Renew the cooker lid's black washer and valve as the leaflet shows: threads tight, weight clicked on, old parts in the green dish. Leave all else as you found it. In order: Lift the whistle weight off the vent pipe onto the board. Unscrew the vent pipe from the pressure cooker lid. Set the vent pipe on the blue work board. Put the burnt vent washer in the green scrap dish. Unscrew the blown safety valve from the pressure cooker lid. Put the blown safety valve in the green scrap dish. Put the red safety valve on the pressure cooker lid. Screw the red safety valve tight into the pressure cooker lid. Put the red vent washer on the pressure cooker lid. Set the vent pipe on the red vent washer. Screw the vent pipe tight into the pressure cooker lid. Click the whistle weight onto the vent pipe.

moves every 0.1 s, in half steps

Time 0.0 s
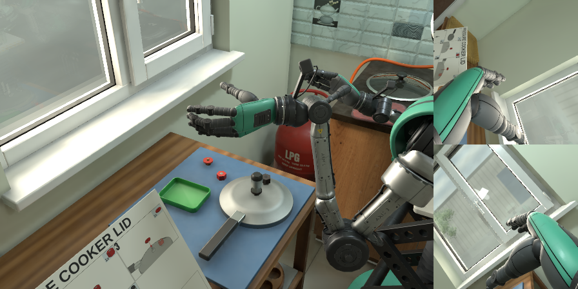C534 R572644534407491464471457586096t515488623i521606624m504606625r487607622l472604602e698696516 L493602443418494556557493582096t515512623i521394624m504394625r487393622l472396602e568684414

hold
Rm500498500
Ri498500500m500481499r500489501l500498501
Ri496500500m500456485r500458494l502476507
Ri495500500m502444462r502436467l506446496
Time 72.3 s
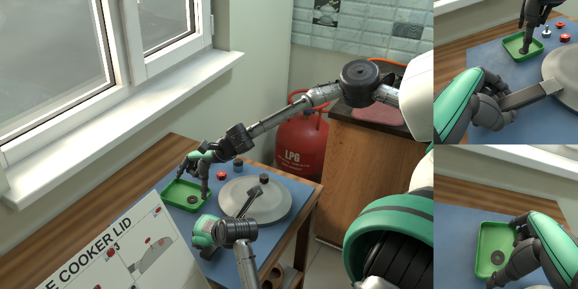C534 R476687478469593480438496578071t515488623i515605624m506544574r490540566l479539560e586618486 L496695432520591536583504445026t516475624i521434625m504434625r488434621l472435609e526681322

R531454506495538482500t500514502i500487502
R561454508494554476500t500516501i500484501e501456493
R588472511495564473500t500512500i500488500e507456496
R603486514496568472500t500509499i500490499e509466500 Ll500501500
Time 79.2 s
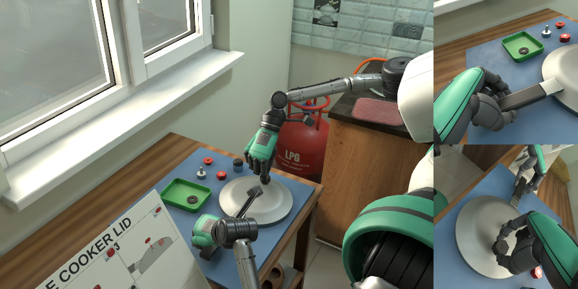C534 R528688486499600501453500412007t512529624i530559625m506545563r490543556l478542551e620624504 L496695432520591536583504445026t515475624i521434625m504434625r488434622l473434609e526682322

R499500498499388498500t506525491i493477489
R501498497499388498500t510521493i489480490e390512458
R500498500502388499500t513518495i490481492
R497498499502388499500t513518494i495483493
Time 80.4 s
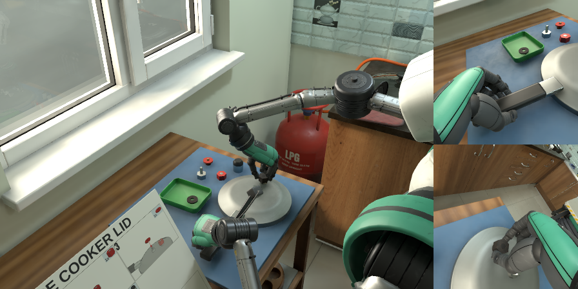C534 R529688485500600499600500495012t523528624i515565626m507545563r490543556l478542551e583624483 L496695432520591536583504445026t516475624i521434626m505434625r488434621l473435609e526681322

Rt501497500i500501500
Rt500497500i500501500
Rt498494500i500506499m500500502r500499501l500499501
Rt495494500i500508499r500500503
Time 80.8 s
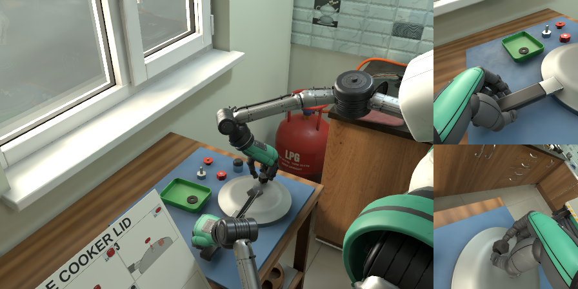C534 R528688485500600500600500495018t523524624i515569626m507545563r490542557l478541551e582624483 L496695432520591536583504445026t516475624i521434626m505434625r488434621l473435609e526681322

Rt493496500i500506499m500498507r500499504l500499504
Ri500502500m500498508r500497505l501497505
Rt496500500m500499507r500498506l501498506
Rm500501505
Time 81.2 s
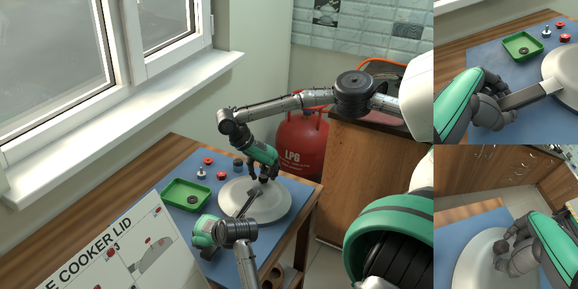C534 R528688486500600500600500495022t516521624i515573625m507543572r490540563l479539557e582624483 L496695432520591536583504445026t516475624i521434626m505434625r488434621l473435609e526681322

Rr500501503l500501503
Rr500500502l500500502
Lt501468488r500504499
R500500500500508500500
R500500500500546500500e500506500
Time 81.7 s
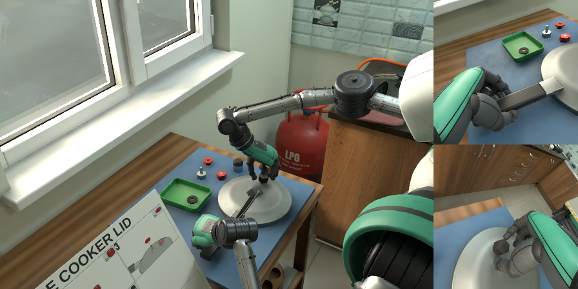C534 R528688486500600500600500493022t516521624i515573625m507544574r490540566l478539559e582624483 L496695432520591536583504445026t516475624i521434626m505434625r488434622l473435609e526681322

R500500500501586502500
R501500502501608502500
R503500501500614500500e542512539
R501500502498614501500
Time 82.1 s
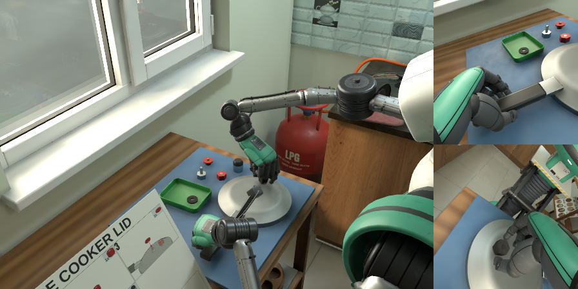C534 R528688486500600501572501430022t516521624i515573625m507544574r490540566l478539559e587627487 L496695432520591536583504445026t516475624i521434626m505434625r488434622l473435609e526681322

R500498500498614501500e579500557
R502500499498614501500
R503498501501614502500e607492558
R503500501499616503500
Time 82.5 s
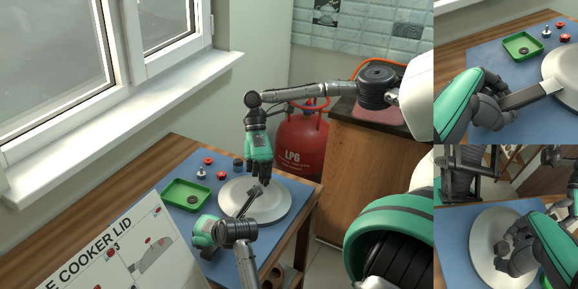C534 R528689486501600501499501400022t516521624i515573625m507544574r490540566l478539559e604626499 L496695432520591536583504445026t516475624i521434626m505434625r488434622l473435609e526681322

R502498499499616503500e610480538
R502498499499614503500
R501498497499610503500e588462515
R501500497499598503500e560448506
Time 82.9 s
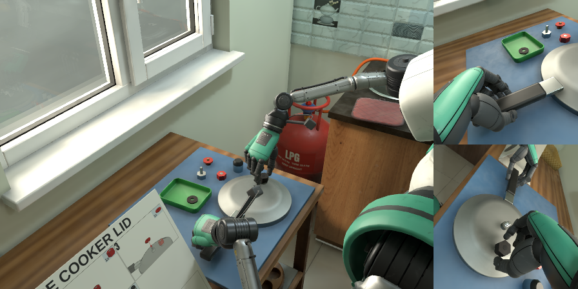C534 R529689486501600501426501433022t516521624i515573625m507544574r490540566l478539559e624621505 L496695432520591536583504445026t516475624i521434626m505434625r488434622l473435609e526681322

R502498499501582502500
R502498499501572502500
R502500499501568502500
R501500497500566500500e500468496
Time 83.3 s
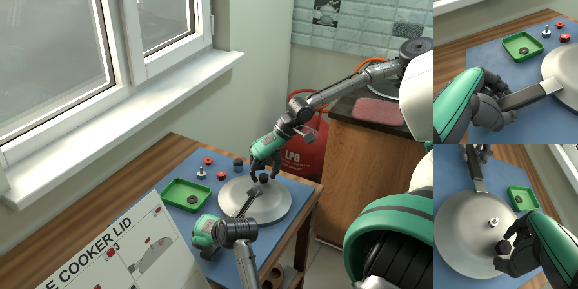C534 R529689486500600500402500481022t516521624i515573625m507544574r490540566l478539559e629610504 L496695432520591536583504445026t516475624i521434626m505434625r488434622l473435609e526681322

R501498497500564500500e503502501 Le501502502
R499498498500568500500e501534506
R499498503501586502500e484538504
R497498504501602502500
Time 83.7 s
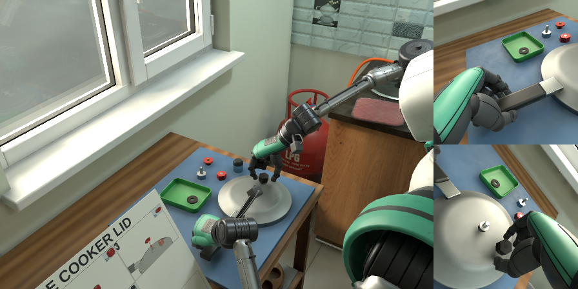C534 R529689486501600499405501532022t516521624i515573625m507544574r490540566l478539559e628613505 L496695432520591536583504445026t516475624i521434626m505434625r488434622l473435609e526681322

R496498502503610501500
R497500499502614499500t499502500i500497500e408506482
R498500501502616499500t499508500i500491500
R500500500502604499500t500503500i501495500e408508470
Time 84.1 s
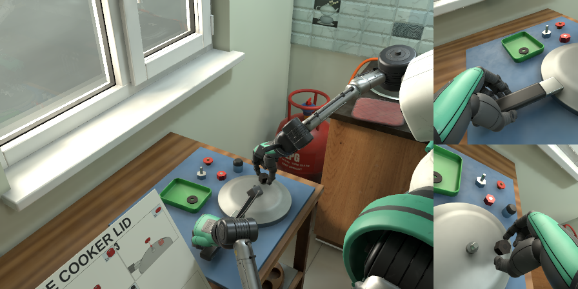C534 R528689486499600499458501591018t515523624i515570625m507544574r490540566l478539559e612616501 L496695432520591536583504445026t516475624i521434626m505434625r488434622l473435609e526681322

R502498499504564498500t501506499i501494499m500500499r500500499l501500499
R502500499501514497500t500500501i500497500m500500501r500500501l501500500
R502500499501456497500t500502500i500496500
R502500499499410498500t500499500i500501500r500500501e573490524
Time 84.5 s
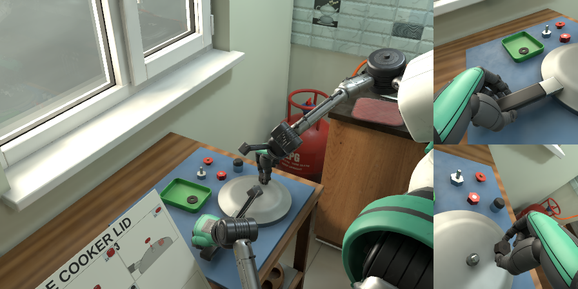C534 R528689486500600500471500596013t515527624i515566626m507544574r490540566l479539559e608616500 L496695432520591536583504445026t516475624i521434626m505434625r488434622l473435609e526682322

R502500499499390498500t500506498i501494498m500500499r500500499
R502500499500386500500t501513497i502486496m500500497r500500497l500500498e594496522
R501500497498390501500t501518495i503480494
R503500496497396499500m500500497r500500497l501500497e558490507
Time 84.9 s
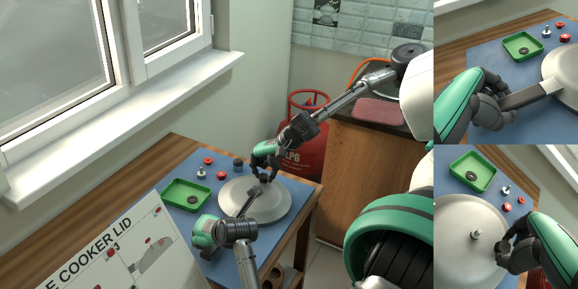C534 R528689486501600500412501548011t515529624i515566625m507544572r490540564l479539558e626615505 L496695432520591536583504445026t516475624i521434626m505434625r488434622l473435609e526681322

R504500498498408501500t502517495i503480494m500500497r500500497l501501497
R502500499498420501500m500500497r500500497e523492501
R500500500498428501500t503518495m500500497r500500497l500500498
R501500502498430501500m500500497r500500497l500500498e494512501
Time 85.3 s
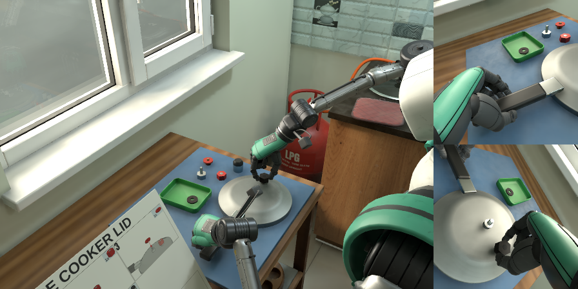C534 R529688486501600501401501489011t515528624i516565625m507544569r490540561l479539555e630613505 L496695432520591536583504445026t516475624i521434626m505434625r488434622l473435609e526681322

R501500502498428501500
R498500501498428501500m500500497r500501497l500501498
R498500501498422501500
R500500500500408500500m500500497l500501498e447536495
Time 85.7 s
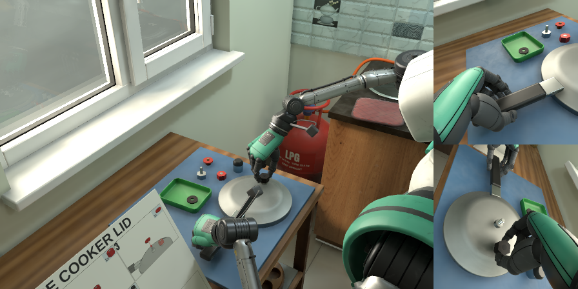C534 R529688486500600500419500441011t516528624i516564625m507544565r491541558l479540552e627621505 L496695432520591536583504445026t516475624i521434626m505434625r488434622l473435609e526682322

R500500500500394500500
R498500501499388498500m500501498r499501499l500501499
R498500501499386498500e392518466
R498500501499384498500
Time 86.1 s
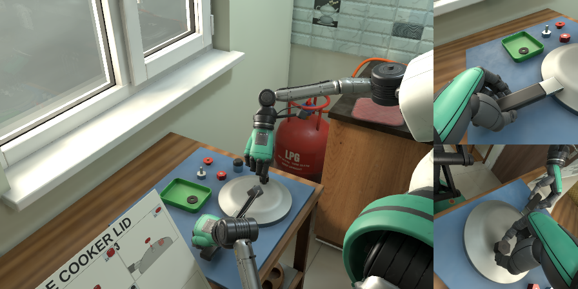C534 R529688486499600500483500401011t516528624i516565625m507545563r490541557l478541551e609626501 L496695432520591536583504445026t516475624i521434626m505434625r488434622l473435609e526681322

R500498500500384500500r500502499l500501500 Lt500468488l499502500
R500500500502386499500e402500442
R500500500504386498500
R498498501503384496500
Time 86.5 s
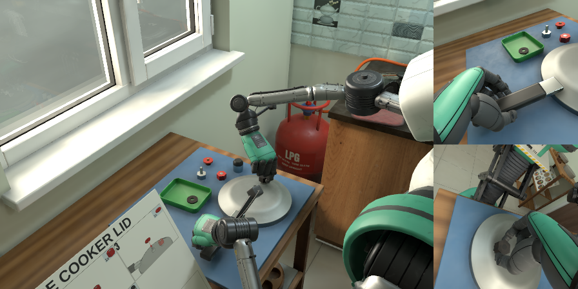C534 R529688486498600499561501420011t516528624i516565625m507545563r490543556l478542551e590627490 L496695432520591536583504445026t516475624i521434626m505434625r488434622l472435609e526681322

R500498500503384496500e446486452 Ll501503500
R500498500504386498500
R500498500504402498500t500511497i501489497
R500498500502444499500t500502500i500498500
